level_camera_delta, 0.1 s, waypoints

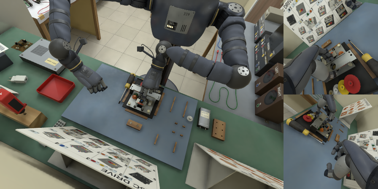R -151 599 402, 0 100 0, 91 0 -41, 17, tips 17 25 107, 17 70 108, 6 43 74, -10 40 66, -21 39 60. L 85 634 426, -2 100 -1, 38 1 92, 32, tips 15 -22 124, 24 -69 125, 6 -69 125, -10 -43 56, -22 -42 51. Camera 708, 9 84 54, 99 -10 0

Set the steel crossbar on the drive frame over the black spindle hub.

R500499500501500500501t500500500i500500501m500500500r500500500l500501499 L500500500500500500503t500502500i500497500m500497500r500500500l500500500
